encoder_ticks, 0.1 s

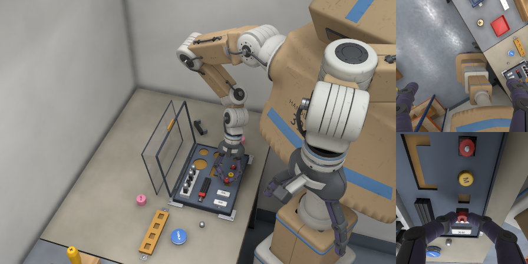R joints 8 65 -116 111 42 -30 -48, 61 -335 60, 31 18 -93, -51 86 0, 12, tips 0 -14 146, 0 14 146. L joints 160 -8 -147 70 -62 85 -118, 377 143 666, 2 0 -100, 0 -100 0, 126, tips 0 75 146, 0 -74 147. Torso joints 711. Base. Camera 766 337 1275, -46 -53 -71, -75 66 -1
2137,2791,723,3311,2531,1704,1503,12,0,-14,146,0,14,146,3864,1953,376,2843,1345,3012,705,126,0,75,146,0,-74,147,711,0,0,2048

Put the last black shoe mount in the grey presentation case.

2138,2760,698,3258,2544,1720,1527,0,0,-5,142,0,-1,141,3862,1955,379,2844,1344,3007,706,126,0,75,146,0,-74,147,712,0,0,2048
